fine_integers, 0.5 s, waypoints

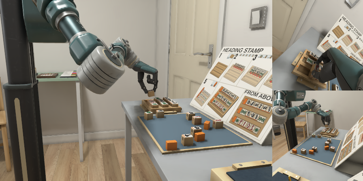R 431 -53 80, 16 1 -99, 99 -1 16, 11, tips 15 29 124, 16 64 125, 7 45 63, -10 43 56, -22 42 51. Base. Camera 196 -936 263, 19 96 -20, 98 -19 0
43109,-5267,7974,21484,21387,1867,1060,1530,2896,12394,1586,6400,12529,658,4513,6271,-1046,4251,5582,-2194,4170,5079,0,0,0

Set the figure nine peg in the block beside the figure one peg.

42554,-4192,7298,21481,21458,1901,0,1727,5004,11716,1836,4439,11754,658,4444,6258,-1068,4276,5547,-2134,4105,5092,-31,-59,-5
